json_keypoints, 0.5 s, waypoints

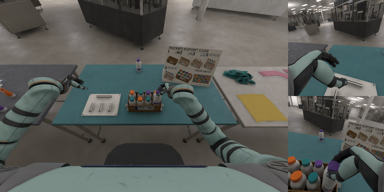R 429 -86 204, 18 52 -83, 94 -34 -1, 25, tips 13 20 104, 20 56 105, 6 58 105. L 447 350 242, 39 -43 -82, -74 -67 0, 44, tips 13 -11 105, 20 -67 105, 5 -68 105. Base. Head 0 53. Camera 70 1 650, 59 0 -80, 0 -100 0
{"right": {"points": [407.2, -148.6, 303.7, 408.4, -78.4, 203.9, 450.3, -93.7, 203.6], "thumb": [12.9, 19.9, 104.4], "index": [19.8, 56.3, 105.3], "middle": [5.6, 57.9, 105.2]}, "left": {"points": [401.1, 401.6, 340.0, 423.7, 328.5, 242.2, 471.2, 371.2, 242.1], "thumb": [12.5, -10.9, 104.7], "index": [19.8, -67.0, 105.5], "middle": [5.1, -67.6, 105.0]}, "base": [0.0, 0.0, 0.000], "head": [0.001, 0.926]}

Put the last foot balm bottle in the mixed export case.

{"right": {"points": [406.1, -149.3, 283.0, 414.6, -80.8, 183.6, 443.2, -91.2, 183.5], "thumb": [13.9, 34.6, 100.7], "index": [19.1, 50.1, 103.9], "middle": [5.4, 52.0, 103.1]}, "left": {"points": [401.8, 401.9, 340.3, 423.4, 329.1, 242.1, 471.4, 371.7, 241.9], "thumb": [12.6, -10.6, 104.8], "index": [19.7, -67.2, 105.5], "middle": [5.0, -67.6, 105.0]}, "base": [-0.2, 0.2, -0.001]}
